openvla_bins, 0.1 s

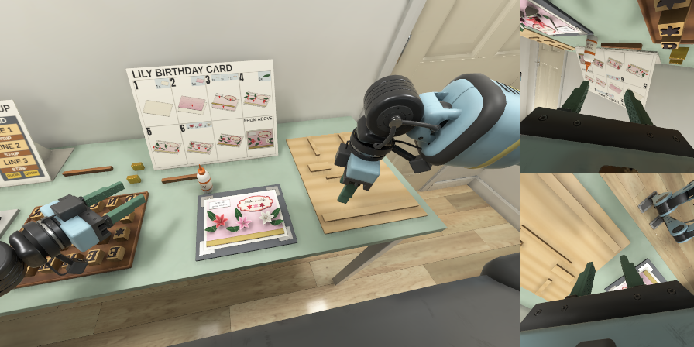R 196 35 452, 0 65 76, -35 71 -61, 46. L -296 46 435, 48 -45 75, -87 -37 33, 64. Base. Head -10 49. Camera 478, 0 -66 -76

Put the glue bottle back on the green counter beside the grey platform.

128 128 128 128 128 128 107 119 129 120 129 128 128 148 128 128 128 128 128
